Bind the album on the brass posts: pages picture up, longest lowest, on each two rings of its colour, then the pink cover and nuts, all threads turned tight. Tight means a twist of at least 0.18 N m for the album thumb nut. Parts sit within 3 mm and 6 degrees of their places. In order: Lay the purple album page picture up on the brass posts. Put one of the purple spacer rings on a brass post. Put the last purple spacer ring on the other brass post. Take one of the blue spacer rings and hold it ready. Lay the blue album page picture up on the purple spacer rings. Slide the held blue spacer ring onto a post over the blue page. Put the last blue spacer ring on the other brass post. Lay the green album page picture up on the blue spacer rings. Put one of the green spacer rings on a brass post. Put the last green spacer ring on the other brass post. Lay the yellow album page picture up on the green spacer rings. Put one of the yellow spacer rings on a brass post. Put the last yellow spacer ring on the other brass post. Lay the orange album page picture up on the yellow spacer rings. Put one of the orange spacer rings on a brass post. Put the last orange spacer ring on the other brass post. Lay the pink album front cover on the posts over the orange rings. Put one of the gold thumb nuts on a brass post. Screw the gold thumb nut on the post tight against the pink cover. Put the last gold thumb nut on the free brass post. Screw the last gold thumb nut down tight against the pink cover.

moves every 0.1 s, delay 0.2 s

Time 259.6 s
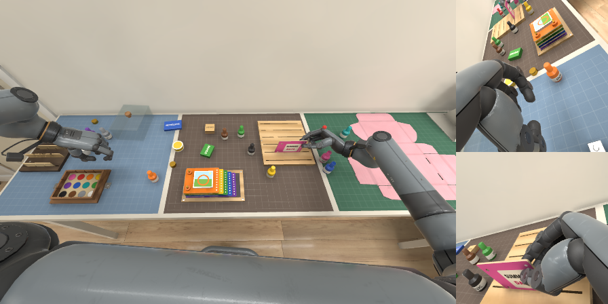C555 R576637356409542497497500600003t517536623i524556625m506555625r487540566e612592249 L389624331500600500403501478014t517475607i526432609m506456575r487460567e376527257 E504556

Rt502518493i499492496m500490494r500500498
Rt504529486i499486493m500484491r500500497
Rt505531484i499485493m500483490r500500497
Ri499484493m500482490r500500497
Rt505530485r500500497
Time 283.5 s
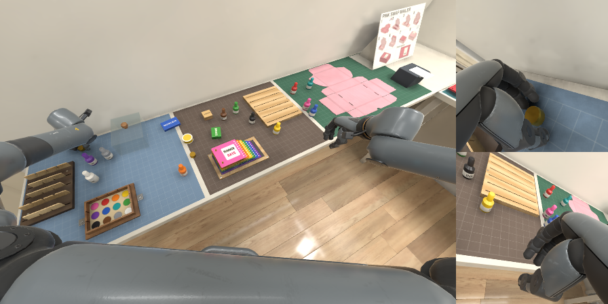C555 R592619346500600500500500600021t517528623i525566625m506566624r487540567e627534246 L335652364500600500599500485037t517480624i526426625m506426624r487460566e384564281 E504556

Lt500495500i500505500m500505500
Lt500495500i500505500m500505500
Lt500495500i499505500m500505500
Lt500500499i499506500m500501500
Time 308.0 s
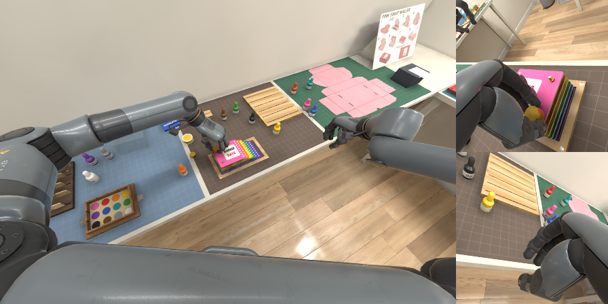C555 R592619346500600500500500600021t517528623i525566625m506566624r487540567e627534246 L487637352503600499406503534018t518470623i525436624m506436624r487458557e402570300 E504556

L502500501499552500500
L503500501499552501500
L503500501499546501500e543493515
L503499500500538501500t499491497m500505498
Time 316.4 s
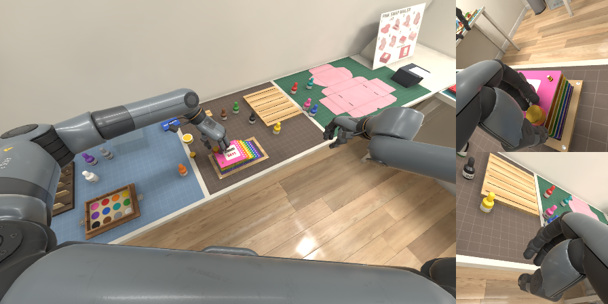C555 R592619346500600500500500600021t517528623i525566625m506566624r487540567e627534246 L487636352503600499405503532034t517479624i526428625m506428625r487460567e403569301 E504556

L502500498501457499500e483516473
L502499498501457499500
L502499499501454500500
L502499499501452500500
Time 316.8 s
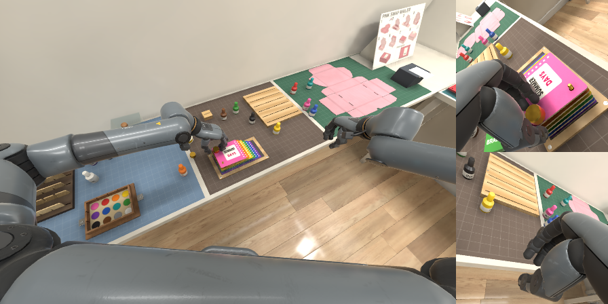C555 R592619346500600500500500600021t517528623i525566625m506566624r487540567e627534246 L486636351502600500409502458034t517479624i526428625m506428625r487460567e393571291 E504556

L502500500502450500500
L501500501502449500500
L501500501501449501500
L501499501501450501500t500496500i500504500m500503500
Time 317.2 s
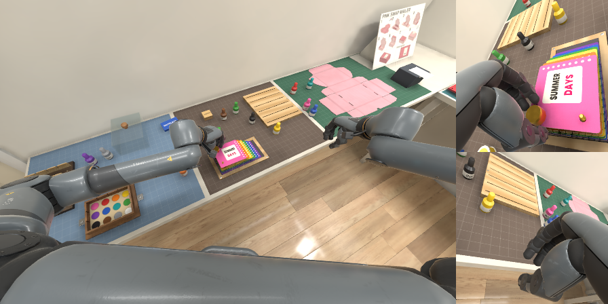C555 R592619346500600500500501600021t517528623i525566625m506566624r487540567e627534246 L487636351502600502459503409034t517479624i526428625m506428625r487460567e396587281 E504556

L501500500501457501500t500490500i499509500m500509500
L501502499501468501500t500498500i500501500m500501500
L501502499500483501500t500494499i500502499m500502499r500500499
L500501500t501490497i500504498m500503498r500500497
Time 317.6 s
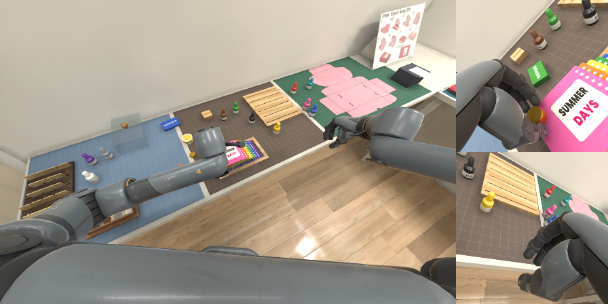C555 R592619346500600500500500600021t517528623i525566625m506566624r487540567e627534246 L486636351500600503519503402026t517475624i525432625m506432625r487460567e412602280 E504556

Lt501486496i499508498m500507498
L500501500500504501500t501488497r500500497
L500500500500514500500r500500497e484491500
L499500500500527500500r500500497
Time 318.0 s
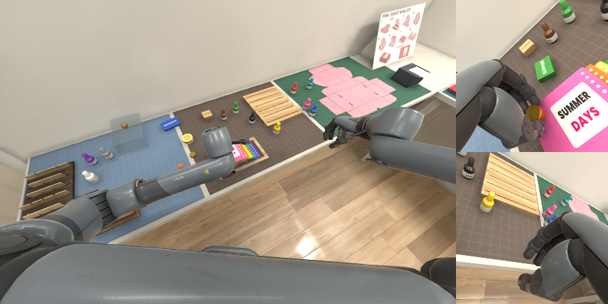C555 R592619346500600500500500600021t517528623i525566625m506566624r487540567e627534246 L487637351499600503533503406019t517470623i525434624m506435623r487460564e417604281 E504556

L499501500500539500500r500500497
L499501500500547500500r500500497
L499501500500550500500e460462503
L499501500500551499500r500499498
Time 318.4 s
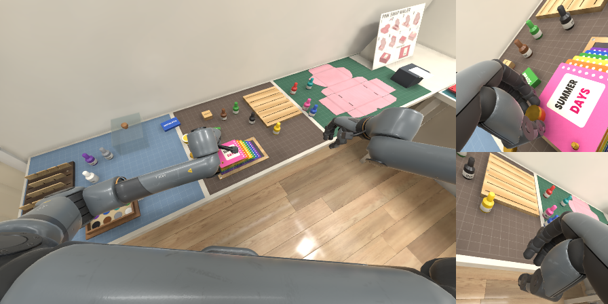C555 R592620346500600500500500600021t517528623i525566625m506566624r487540567e627534246 L487637351500600503488503401019t517470623i525434624m506435624r487460560e407599280 E504556

L499501500499550499500
L500501500499549499500
L499501500499546499500r500499499
L499501501499543500500
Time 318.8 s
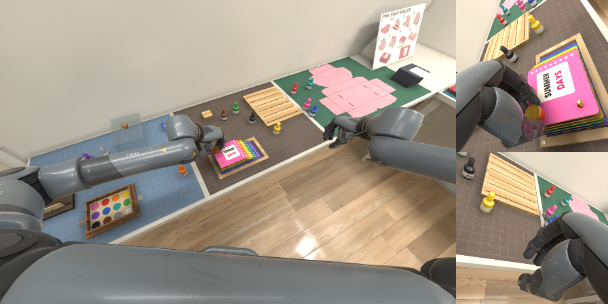C555 R592620346500600500500500600021t517528623i525566625m506566624r487540567e627534246 L487637351502600502424503435018t516469623i525434624m506435624r487459558e393581283 E504556

L499501501500543500500e514485524
L500501501500545500500
R500500500 L500500500499547500500
L500500500499550500500
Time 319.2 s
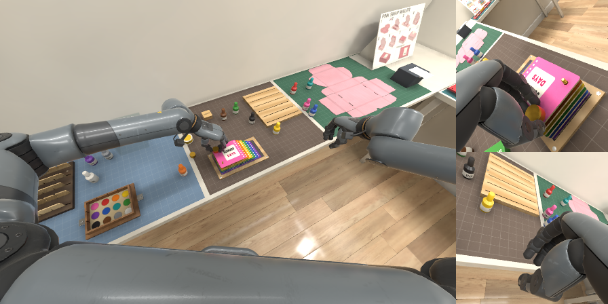C555 R592619346500600500500500600021t517528623i525566625m506566624r487540567e627534246 L486637352503600501401503486018t517470623i525434624m506435624r487458557e394568294 E504556

L501500501499551500500
L501500500499551500500
L501501500499552501500
L501501500500552501500e549494522
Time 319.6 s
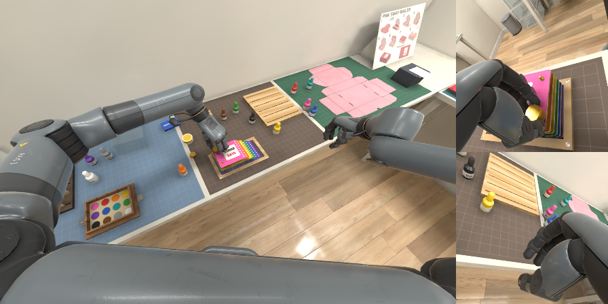C555 R592619346500600500500500600021t517528623i525566625m506566624r487540567e627534246 L487636351503600498421504562019t517470623i525433624m506435624r487458557e409570305 E504556

L501500500500548501500
L501500500500539501500
L500499499500528501500t500494498i500504499m500502499
L500498499500514501500t500499500i500501500m500501500
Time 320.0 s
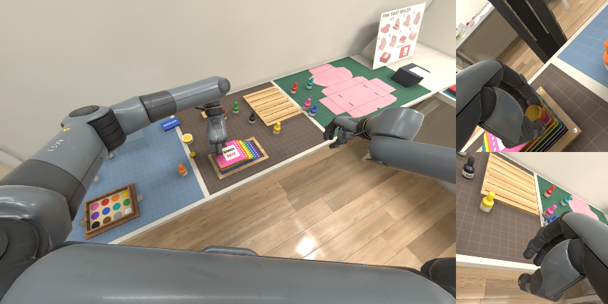C555 R592619345500600500500500600021t517528623i525566625m506566624r487540567e626534246 L487637351502600496482504598018t517470623i525434624m506435624r487458557e428568314 E504556

L500498499t499500500i500499500m500499500
Lt499500500i500498500m500498500
Lt499501500i500498500m500497500
L500499500t500502500i500497500m500497500
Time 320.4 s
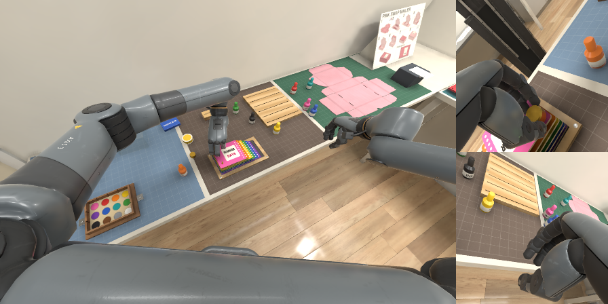C555 R592619345500600499500501600021t517528623i525566625m506566624r487540567e627534246 L487636351501600496500504600021t517472623i525433624m506435624r487458557e434568315 E504556

Lt500503499m500497500
Li500499500
L499500500500499500500t500503500m500498500r500501504
L499500500501489500500i500499500r500502506
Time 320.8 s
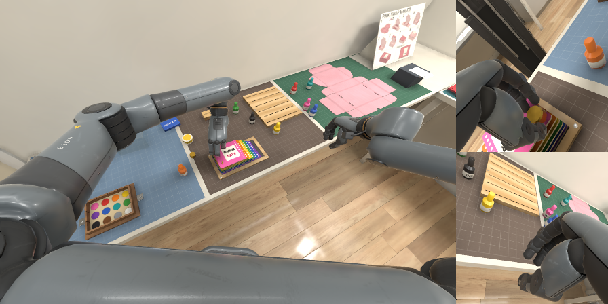C555 R592619346500600500500500600021t517528623i525566625m506566624r487540567e627534246 L487636351500600496500504600028t517474623i526430624m506431624r487458557e434568315 E504556

L499500499501476500500t500502500r500502506
L498500499500464500500t500502500r500501505e470502492
L498500499500455500500m500499500r500500504
L499499499500451500500
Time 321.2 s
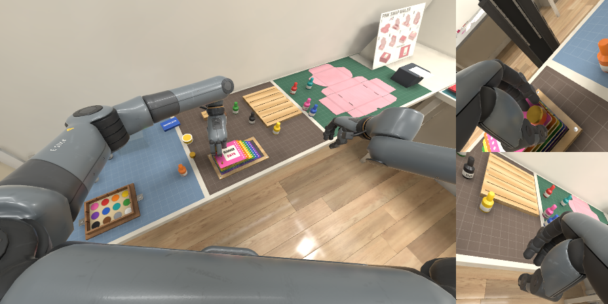C555 R592620346500600500500500600021t517528623i525566625m506566624r487540567e626534246 L487636351501600497476503597031t517477623i526429624m506429624r487460563e429569314 E504556

L499499499500449499500e453502477
L499500499500449499500
L500500499500450499500
L500500499500451500500
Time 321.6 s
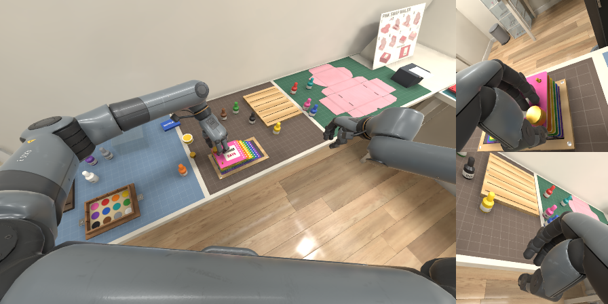C555 R592619346500600500500500600021t517528623i525566625m506566624r487540567e627534246 L487636351502600498417503556033t517478623i526429624m506428624r487460566e412570307 E504556

L500500499501453500500e469490477
L500501498501455499500
L501500498501458499500
L502500498501459499500
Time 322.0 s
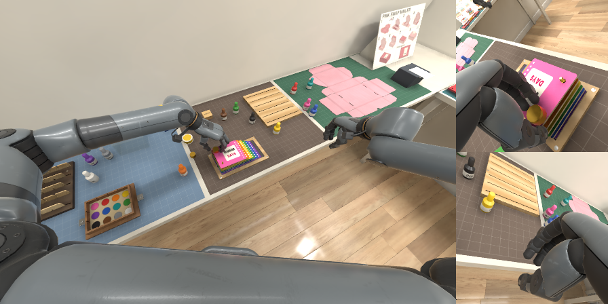C555 R592619346500600499500501600021t517528623i525566625m506566624r487540567e627534246 L486636352502600500401502489033t517478623i526429624m506428624r487460566e396567296 E504556

L502500498501458500500
L502500499501455500500
L501499500501452500500
L501499500501450500500
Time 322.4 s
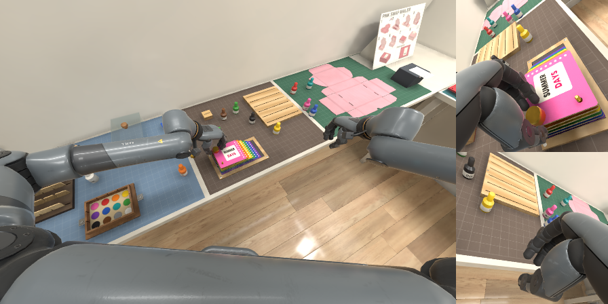C555 R592619346500600499500501600021t517528623i525566625m506566624r487540567e627534246 L486636351502600501426502433033t517478623i526429624m506428624r487460566e391573288 E504556

L501500501501449501500
L501500501501450501500t500498500i500502500m500502500
L501501500501457501500t500493500i499508500m500507500
L501502500501467501500t500489500i499511500m500511500
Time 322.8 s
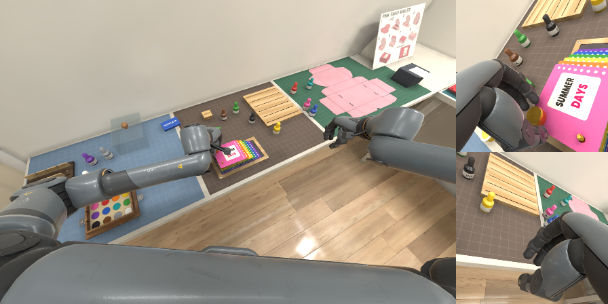C555 R592619346500600500500500600021t517528623i525566625m506566624r487540567e627534246 L487636351501600502490503401033t517478623i526429624m506428624r487460566e401591283 E504556

L500502500501482501500t500498500i500501500m500501500
L500502500500494501500t501495499i500501499m500500499r500500498
Lt502490497i500503498m500503498r500500497
L499501500500503501500t501489497r500500497
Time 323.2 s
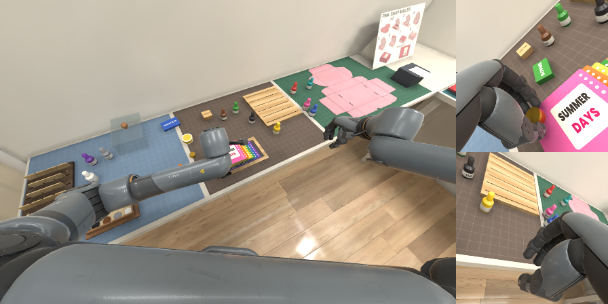C555 R592619346500600500500500600021t517528623i525566625m506566624r487540567e626534246 L487637351500600504529504404022t516473623i525434625m506434624r487460566e413601283 E504556

L499501500500515501500t501489498i500506499m500505499r500500497
L499501500500528500500t501490498r500500497e471482497
L499501499500542500500r500500497
L499501500500552500500m500505498r500500497
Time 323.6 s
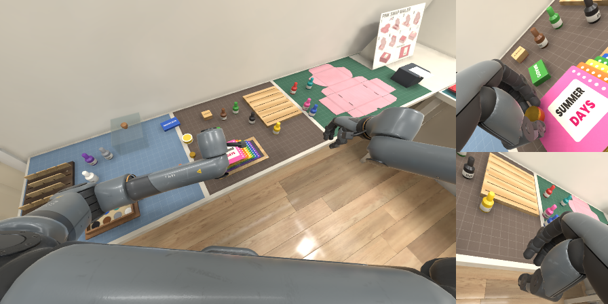C555 R592619346500600500500500600021t517528623i525566625m506566624r487540567e626534246 L487637351499600503515503401019t517470623i525435624m506434624r487460562e411600283 E504556

L499501500499556500500e462455505
L499502500499556499500t499491497r500499498
L499502500500550499500
L499501500500544499500
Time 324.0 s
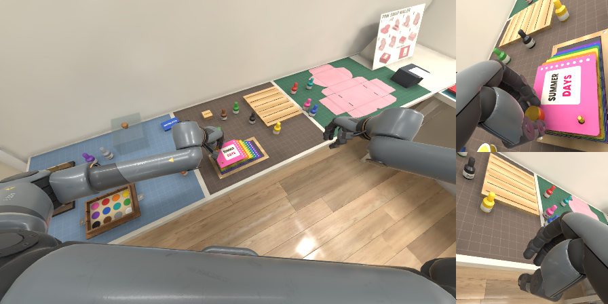C555 R592619346500600500500500600021t517528623i525566625m506566624r487540567e627534246 L487637351501600502444502417019t518470623i525435624m506435624r487460559e396585284 E504556

L499501501499541499500r500499499
L498501502499540499500
L499501502500540500500
L500501502500544500500
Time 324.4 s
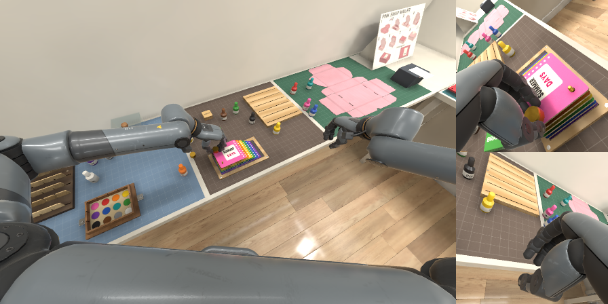C555 R592619346500600500500500600021t517528623i525566625m506566624r487540567e627534246 L487637351503600501408503462019t517471623i525436624m506435624r487459558e392567292 E504556

L500501501499551500500
L501500501499556500500
L502500501499557500500
L502500501499557500500
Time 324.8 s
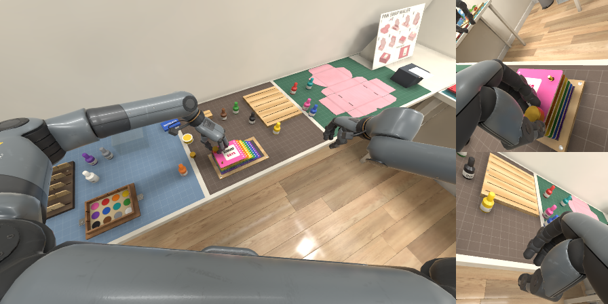C555 R592619346500600500500500600021t517528623i525566625m506566624r487540567e627534246 L486637351503600499406503535019t517470622i525435624m506435624r487458557e401565302 E504556

L502500500499557500500e555499524
L502500500499554500500
L502500500500545500500
L502499499500531501500t500495499i500503499m500503499
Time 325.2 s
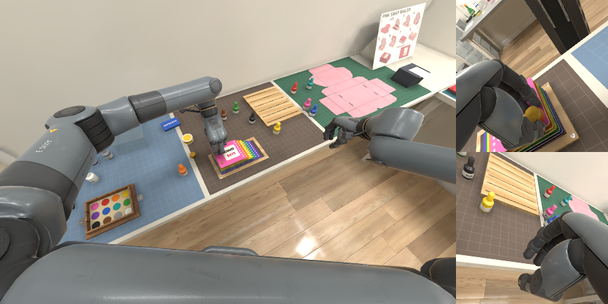C555 R592620346500600500500500600021t517528623i525566625m506566624r487540567e627534246 L487637351502600497463504593019t517471623i525435624m506435624r487458557e422567312 E504556

L501498499500516501500t500499500i500501500m500501500
Lt500501500i500499500m500499500
L500498500t500501500i500498500m500498500
Lt500502500i500498500m500498500
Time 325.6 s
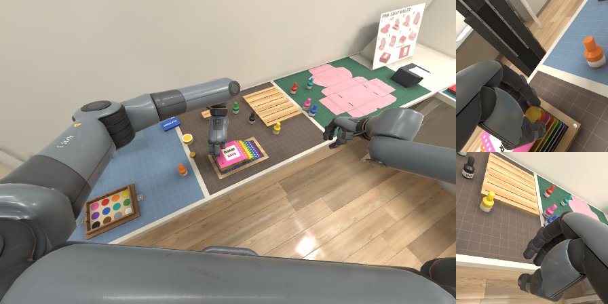C555 R592620346500600499500501600021t517528623i525566625m506566624r487540567e627534246 L487637351500600496499504600020t517472623i525435624m506435624r487458557e434567316 E504556

Lt500502500i500497500m500497500
Lt500503500m500497500
Li500497500r500501503
L499500500500499500500t500503500i500497500m500498500r500501505
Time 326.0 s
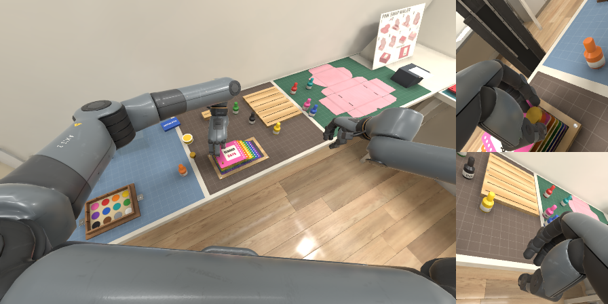C555 R592620346500600500500500600021t517528623i525566625m506566624r487540567e627534246 L487636351500600496500504600026t517474623i525432625m506431624r487458557e434567316 E504556

L500500500500488500500r500502506e491498499
L500500499500475500500r500501506
L499499499500462500500t500501501
L499499499500452500500
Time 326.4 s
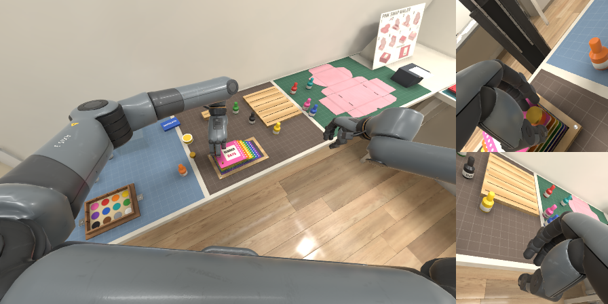C555 R592620346500600499500501600021t517528623i525566625m506566624r487540567e626534246 L487636351500600497488503599032t517477623i526429625m506429624r487460563e432566316 E504556

L499500500501447500500r500500501e451501480
L499500499501447499500
L499499499500447499500e452495473
L499500499500447499500
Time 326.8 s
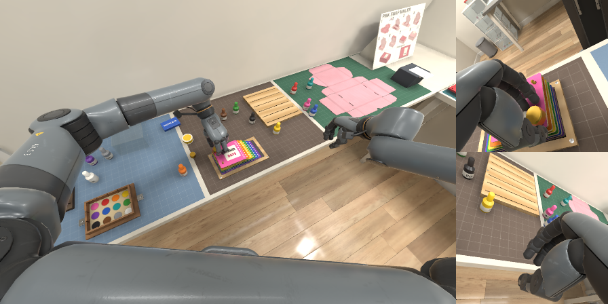C555 R592619346500600500500500600021t517528623i525566625m506566624r487540567e627534246 L487636351501600498427502568033t517478624i526428625m506429624r487460566e416567310 E504556

L500500499501451499500
L500500498501456500500
L501500498500459499500e479502479
L502500499500460499500
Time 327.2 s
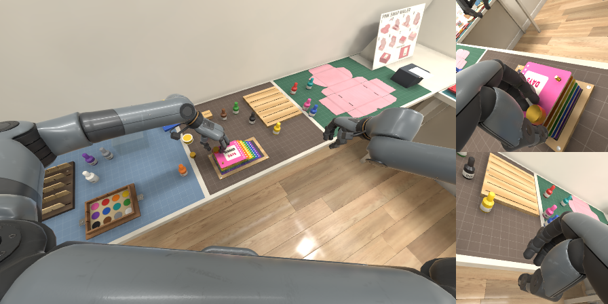C555 R592620346500600500500500600021t517528623i525566625m506566624r487540567e627534246 L486636352502600500400502500033t517478624i526428625m506429624r487460566e398565299 E504556

L502499499501460499500e491526477
L502499499501458500500
L502500499501452500500
L502499500502447500500
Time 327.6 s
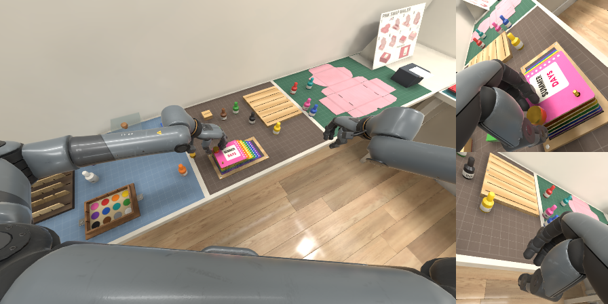C555 R592619346500600500500500600021t517528623i525566625m506566624r487540567e627534246 L487636351502600501417502444033t517478624i526428625m506429624r487460566e392569290 E504556

L502499501502446501500t500499500
L501500501502451501500t500493500i499506500m500505500
L500501501501460501500t500489500i499511500m500511500e532529502
L500502500501474501500t500496499i500502500m500501500
